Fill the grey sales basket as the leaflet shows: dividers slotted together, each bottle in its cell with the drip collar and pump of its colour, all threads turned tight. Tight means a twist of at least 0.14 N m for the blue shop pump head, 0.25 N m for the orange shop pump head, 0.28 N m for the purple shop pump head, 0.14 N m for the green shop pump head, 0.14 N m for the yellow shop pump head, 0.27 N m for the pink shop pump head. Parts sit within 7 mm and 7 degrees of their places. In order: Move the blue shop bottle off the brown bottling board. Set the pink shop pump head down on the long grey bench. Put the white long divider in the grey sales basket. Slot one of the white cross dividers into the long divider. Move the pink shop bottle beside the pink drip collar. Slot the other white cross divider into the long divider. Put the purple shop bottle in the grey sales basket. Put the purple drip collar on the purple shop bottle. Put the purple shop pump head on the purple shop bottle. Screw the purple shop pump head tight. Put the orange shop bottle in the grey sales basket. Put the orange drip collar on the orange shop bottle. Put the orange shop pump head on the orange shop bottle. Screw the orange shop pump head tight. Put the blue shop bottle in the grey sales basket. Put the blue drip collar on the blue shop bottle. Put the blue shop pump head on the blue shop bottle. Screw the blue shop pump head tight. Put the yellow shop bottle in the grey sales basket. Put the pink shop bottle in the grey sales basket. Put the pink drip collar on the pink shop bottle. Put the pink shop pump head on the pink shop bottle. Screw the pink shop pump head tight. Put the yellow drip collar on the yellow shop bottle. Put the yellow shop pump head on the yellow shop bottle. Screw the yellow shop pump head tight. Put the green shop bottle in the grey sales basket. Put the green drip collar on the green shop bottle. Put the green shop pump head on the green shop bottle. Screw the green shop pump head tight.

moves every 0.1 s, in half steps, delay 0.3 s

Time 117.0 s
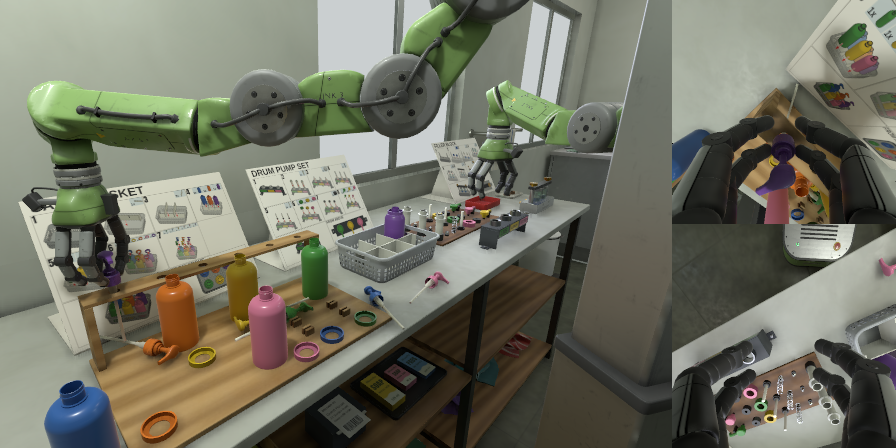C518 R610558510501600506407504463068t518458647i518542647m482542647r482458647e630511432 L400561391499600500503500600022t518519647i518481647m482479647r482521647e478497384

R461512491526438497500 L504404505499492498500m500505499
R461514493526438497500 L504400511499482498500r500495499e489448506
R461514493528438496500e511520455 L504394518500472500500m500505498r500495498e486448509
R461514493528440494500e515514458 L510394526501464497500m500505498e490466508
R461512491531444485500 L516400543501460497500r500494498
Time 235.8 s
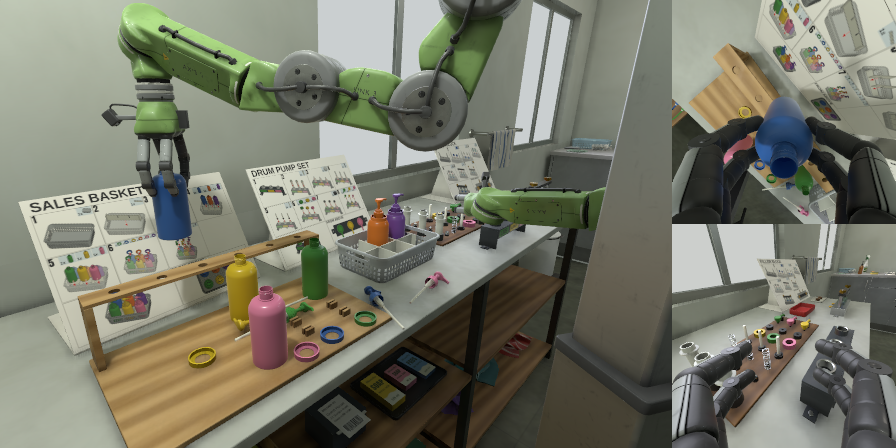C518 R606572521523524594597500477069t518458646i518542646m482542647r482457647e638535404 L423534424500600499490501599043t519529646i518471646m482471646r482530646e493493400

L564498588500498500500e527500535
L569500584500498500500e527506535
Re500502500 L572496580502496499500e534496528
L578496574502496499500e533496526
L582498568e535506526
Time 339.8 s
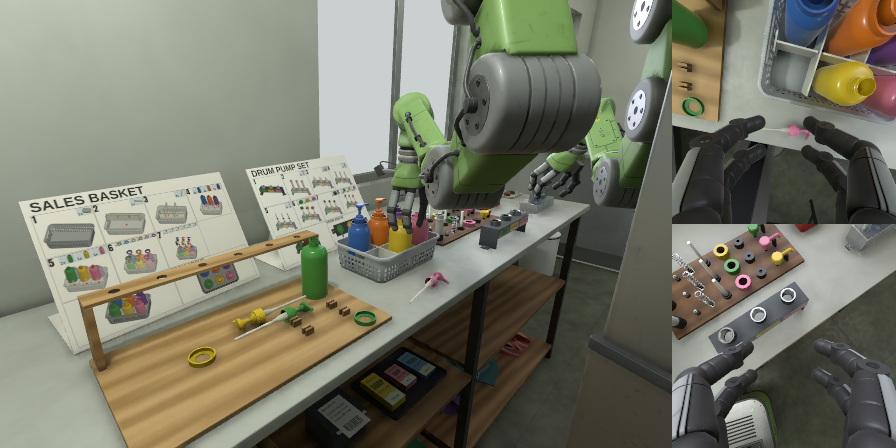C518 R659561521493588547599499517065t519460646i518540646m482540646r482460646e643536427 L542567460500600501557499582041t519528646i518472646m482471646r482529646e548524388

hold
hold
hold
hold
hold
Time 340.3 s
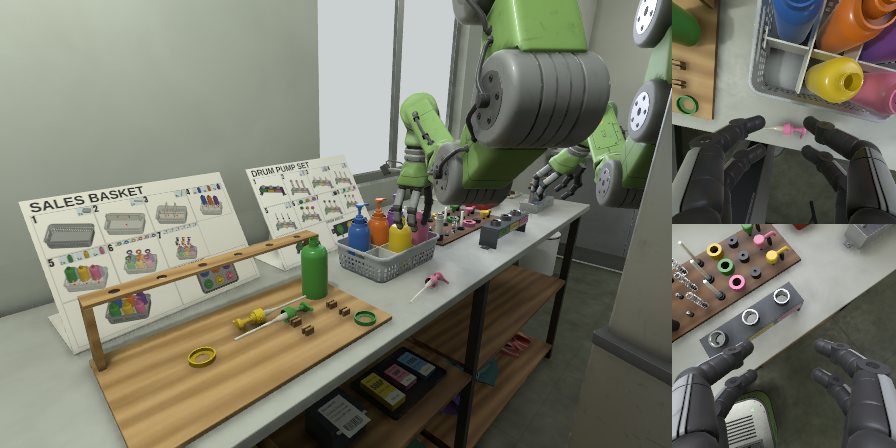C518 R662562523492588546599500516065t519460646i518540646m482540646r482460646e643536427 L544567462499600500557500582041t519528646i518472646m482471646r482529646e549524388

hold
R480500503498504501500t500506500i500494500m500494500r500506500 L488492509
R450498503496508501500t500511500i500489500m500489500r500511500 L469484515
R422498503494510502500t500512500i500488500m500488500r500512500 L451478524
R404500501493512505500t500502500i500496500m500496500r500504500 L441474530
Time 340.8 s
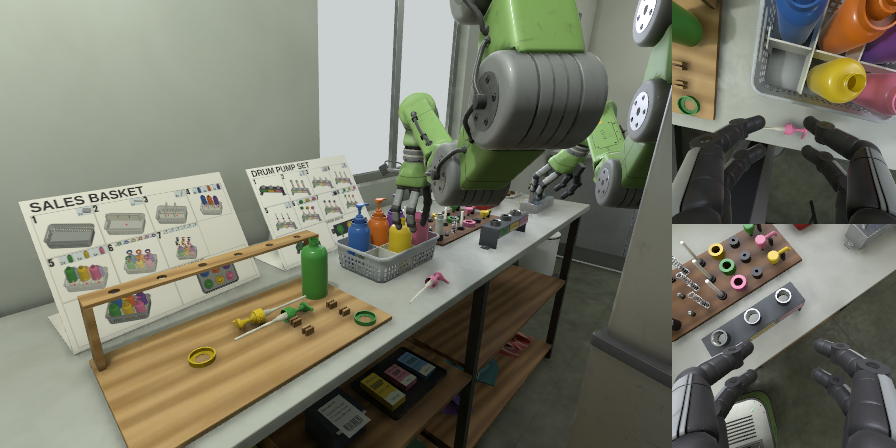C518 R660562524492589546599501515063t519461646i518539646m482539646r482461646e643536427 L544566464499600500557501582041t519528646i518472646m482471646r482529646e548523389

R399504490491514505500t500507499i500489498m500489498r500511498 L440472534
R401510479491514503500t500503500i500497500m500497500r500503500 L446474534
R404512465489518504500t500505499i500493499m500494499r500507499 L460478525
R409514454489522504500t500500501i500502501m500502501r500498501 L475484513
R412516445489520504500 L489490504
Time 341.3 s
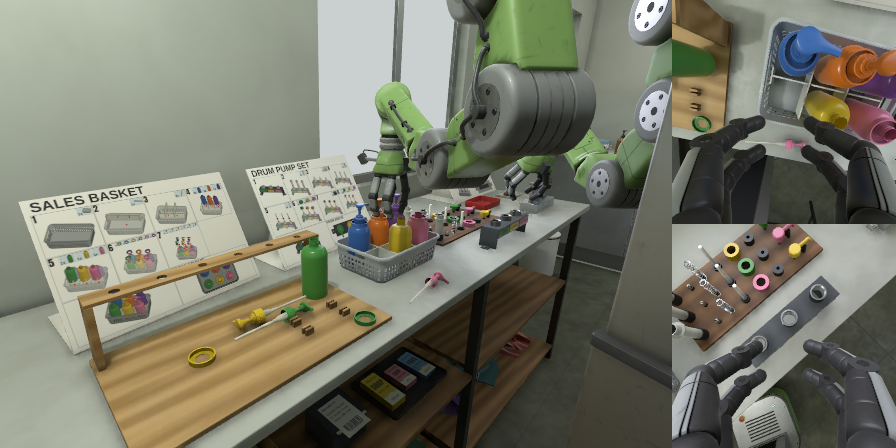C518 R635564523495592540600504503036t519473646i518525646m482525645r482475646e639536426 L529560472500600499557500582041t519528646i518472646m482471646r482529646e544518400

R413518442491518503500m500502501
R413518442491518503500
R414518444491518503500
R414520446489516504500
R414518446489516504500
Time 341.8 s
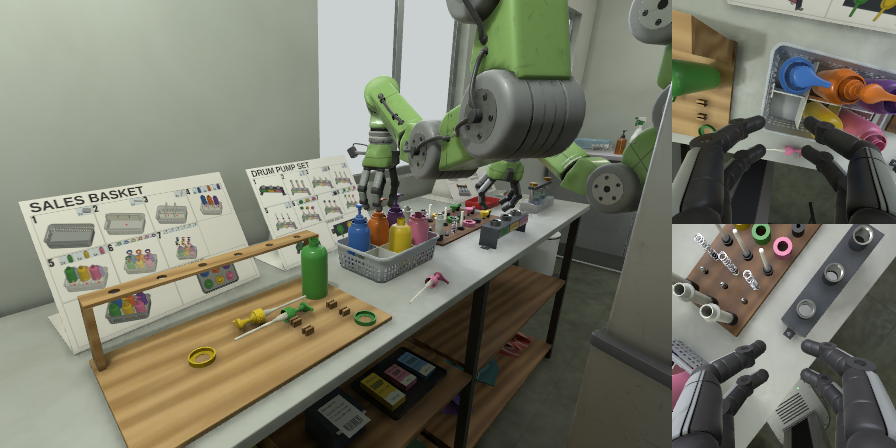C518 R611569508500595532598505483038t519473647i518527646m482527646r482473646e637536421 L526558474499600500557500582041t519528646i518472646m482471646r482529646e543516402

R412518445491516503500
R414518444491516503500
R414518444489518504500
R416518443489518504500
R417520441489518504500
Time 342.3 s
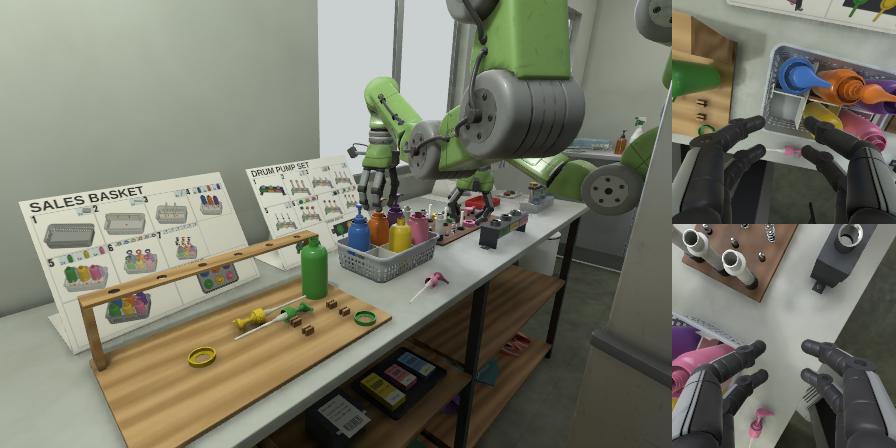C518 R587574493503597523594505467038t519473647i518527646m482527646r482473646e633537423 L526558475499600500557500582041t519528646i518472646m482471646r482529646e543516402

R421524439489520504500
R439534431489520504500
R459544421491516503500
R480548420492514501500
R494548425492514501500
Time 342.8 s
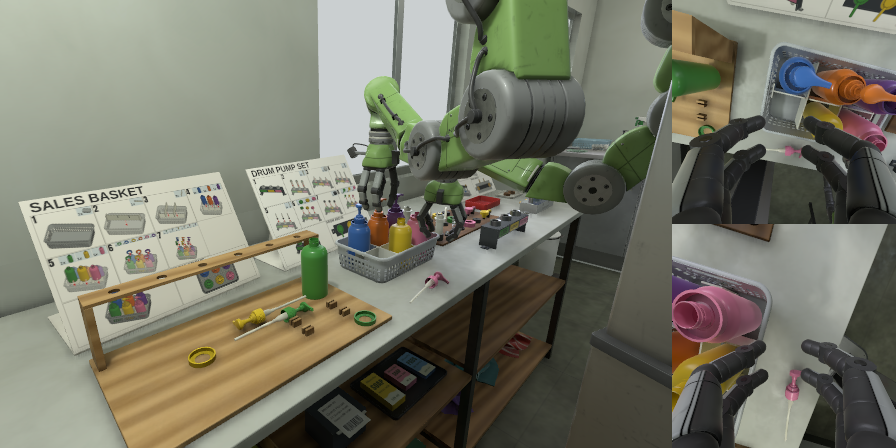C518 R565581476504599513586503449038t519473647i518527646m482527646r482473646e624537426 L525558475499600500557500582041t519528646i518472646m482471646r482529646e543516402

R501542449494510502500
R502534471496506501500
R502518489
hold
R500500500
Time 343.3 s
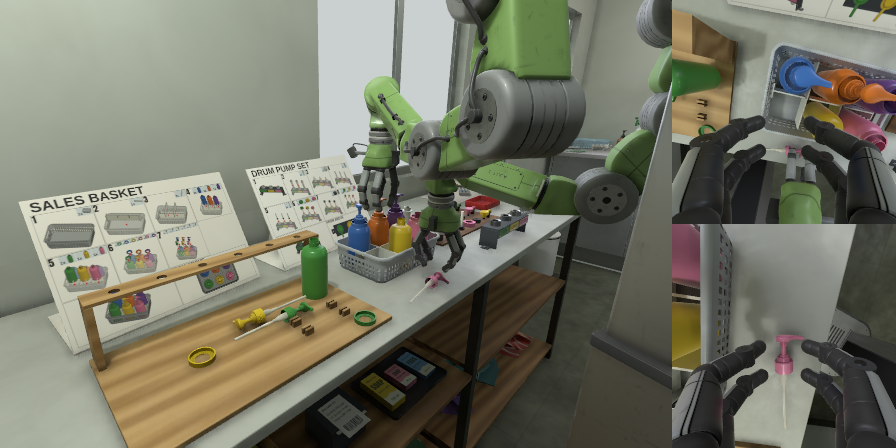C518 R562594460506600507580500440038t519473647i518527646m482527646r482473646e627540421 L526558474499600500557500582041t519528646i518472646m482471646r482529646e543516402

hold
hold
R499500498506500498500
R497504497511500494500
R494508496512500491500
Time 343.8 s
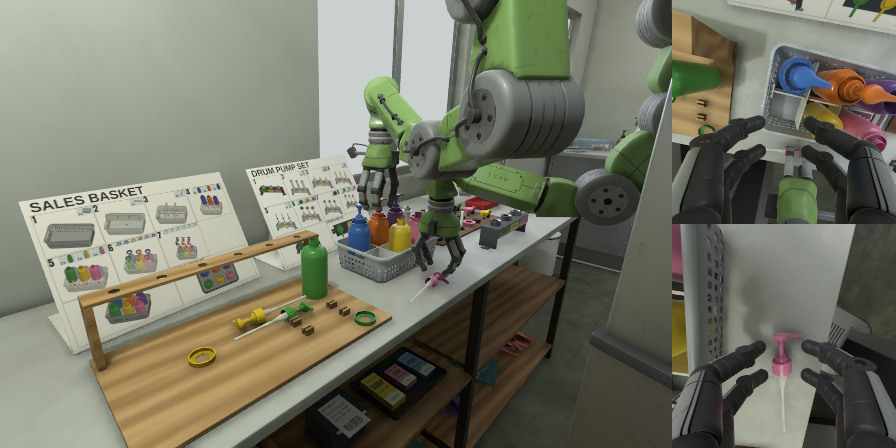C518 R562594460505600507580500440038t519473647i518527646m482527646r482473646e627540421 L526558475499600500557500582041t519528646i518472646m482471646r482529646e543516402

R494510496512500491500
R494516496508500493500
R496524495505500496500
R499526498504500499500
R502520499
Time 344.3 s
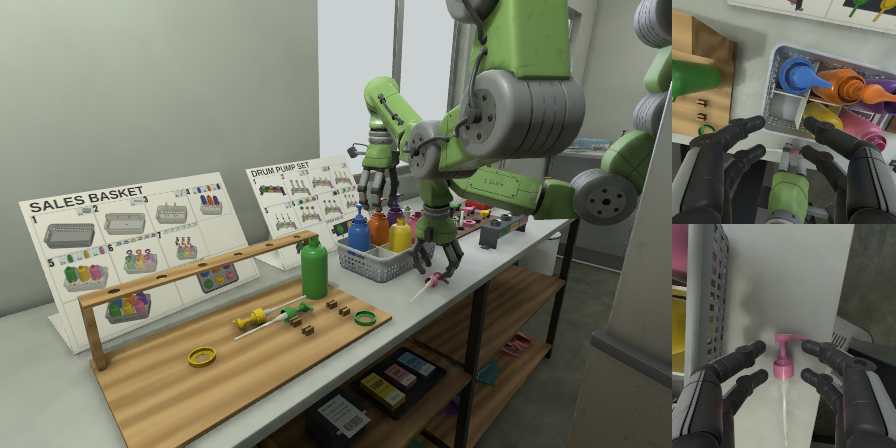C518 R561597460512598516580500440038t519473647i518527646m482527646r482473646e625540421 L526558475499600500557500582041t519528646i518472646m482471646r482529646e543516402

R501510497
hold
hold
hold
Rt500505500i500495500m500496500r500505500
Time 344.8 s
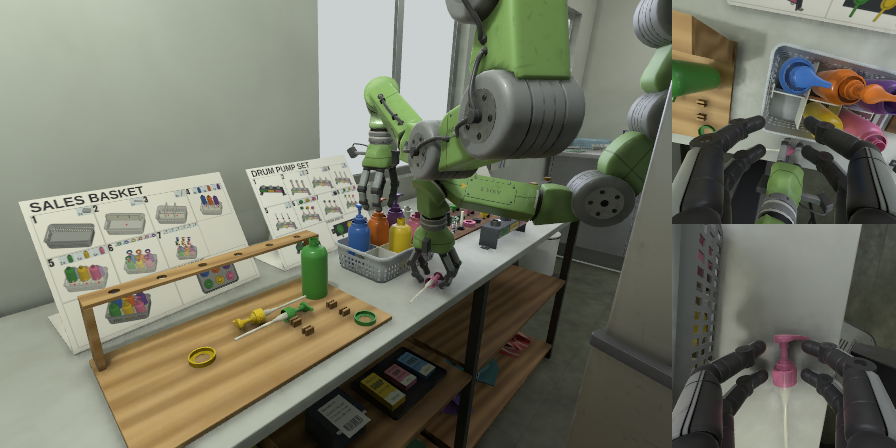C518 R560602459513598517580500440038t519473647i518527646m482527646r482473646e624541421 L526558475499600500557500582041t519528646i518472646m482471646r482529646e543516402

hold
Rt500505500m500496500
Rt500504500i500495500m500496500r500505500
Rm500496500
Rt500503499i500496499m500497499r500504499
Rt500508497i500489496m500489496r500512496
R502500499t500513495i500482493m500481493r500519493
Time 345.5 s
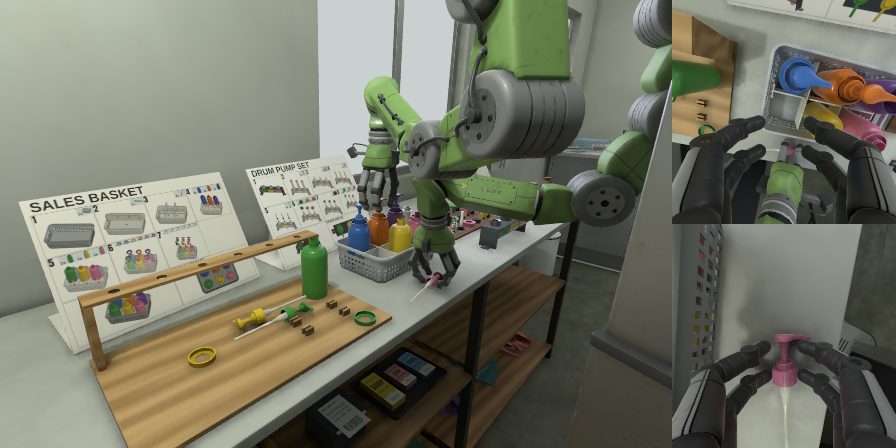C518 R560602459513598517580500440026t519480647i518521646m482522646r482479647e625541421 L526558475499600500557500582041t519528646i518472646m482471646r482529646e543516402

R502488499t500510496i500486494m500483494r500517493 L494498506503500501500
R502466499t500494502i500508503m500499501r500500501 L480496522507498502500
R501446497510494503500t500489505 L464494541510494505500
R503434497526480508500t500491504m500498501 L451492558515494505500
R504424494538468512500i500505502 L442488568519494506500
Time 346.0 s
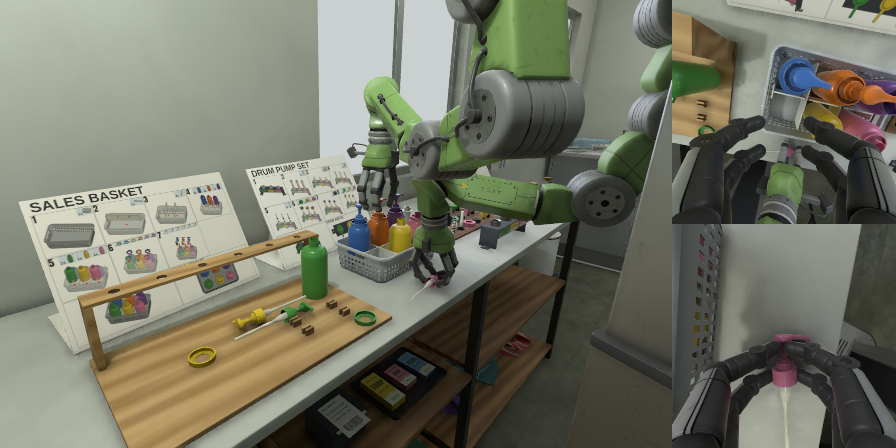C518 R560600459513598518580500440000t519491643i518505641m482520645r482481646e625541421 L524558476499600501557499582041t519528646i518472646m482471646r482529646e542517404

R506416494545462513500m500496500 L439488571520492508500
R506410500550460514500r500503499 L439488571522492507500
R506408511550460514500 L437488574522492509500
R504416522553464511500m500496499r500504498 L437488574522492509500
R503428533559470504500 L437488574522492507500
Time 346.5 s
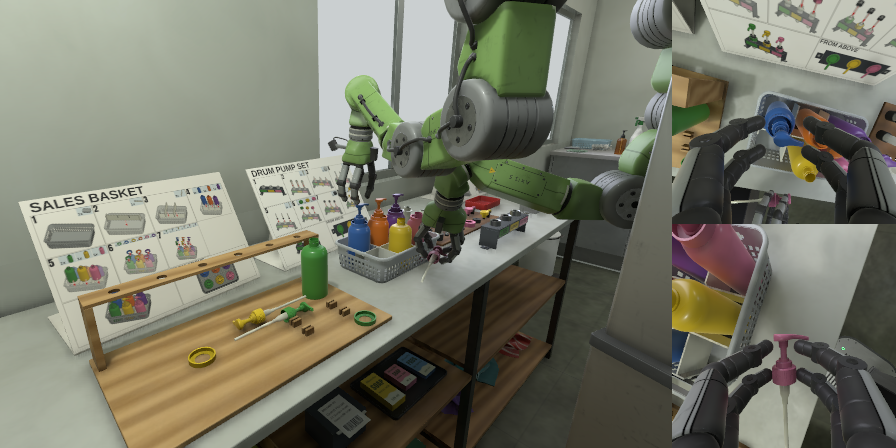C518 R561579460495588547591524465022t519481647i518519646m482521647r482479648e640540415 L509556494494599515552490585041t519528646i518472646m482471646r482529646e535517416

R501438544561478499500r500505499 L438490569522492507500
R500444553565482498500r500505499 L441490566520492508500
R498446560565482498500m500495498 L451490554517494507500
R500446566564484496500 L465492538515496505500
R504446569567484497500r500505499 L480494522
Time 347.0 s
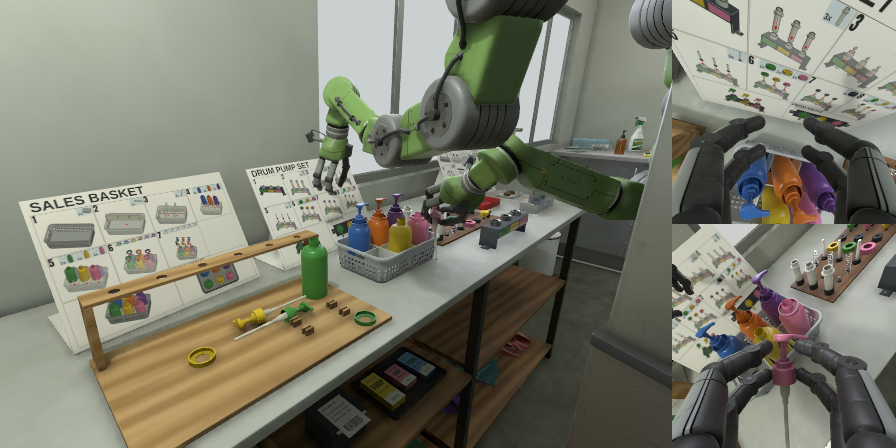C518 R561558470474553580594534508022t519481647i518519647m482520648r482479647e653540415 L492553515486594531546478586041t519528646i518472646m482471646r482529646e528513427

R502446570567484497500m500495498r500506498 L494496506505500502500
R502450570564484496500 L502498499
R502452565563484496500m500494498
R501470551550486497500r500507498
R500496530528492496500
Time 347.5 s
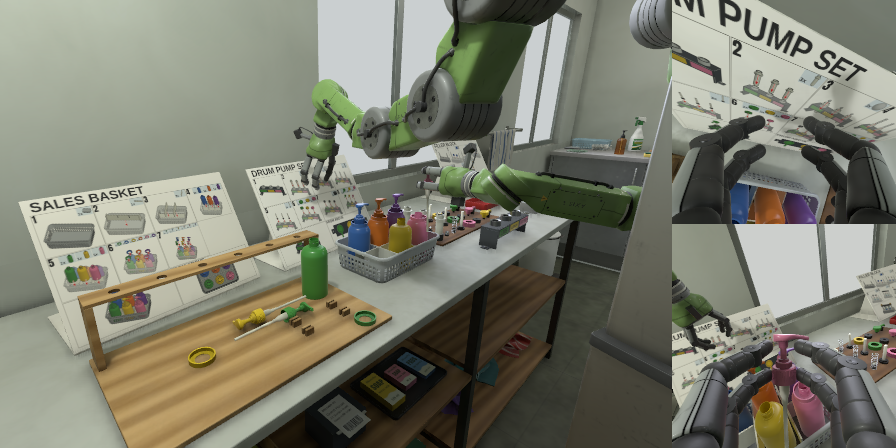C518 R560541489462501592591516538022t519481647i518519647m482520647r482479647e658541409 L485552523483591538545473585041t519528646i518472646m482471646r482529646e526511429

R498508513514496497500
hold
Rm500493498r500507498
hold
Rr500508498
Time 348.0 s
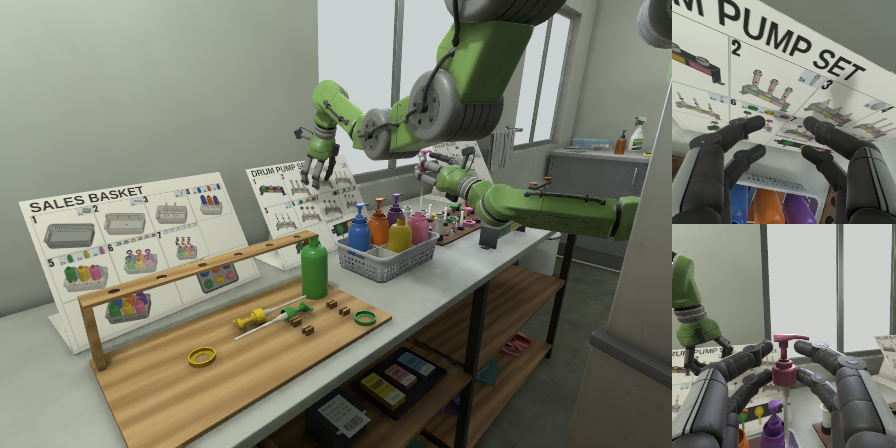C518 R560536499454474585588500548022t519481647i518519647m482520647r482480647e654543406 L485552523483591539545472585041t519528646i518472646m482471646r482529646e526512429

hold
R502500499m500492498
R499502503
R497506503499498503500r500508498
R496510501
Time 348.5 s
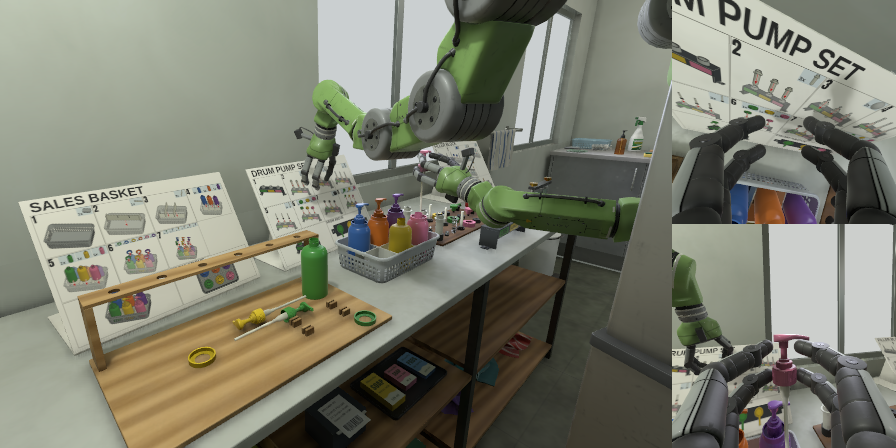C518 R560536499454474585588500548022t519481647i518519647m482520647r482480647e654543406 L485552523482590539545472585041t519528646i518472646m482471646r482529646e526512429

R498512501m500492498
R499514498m500491498r500509497
R501518497
R501528497
R501542497
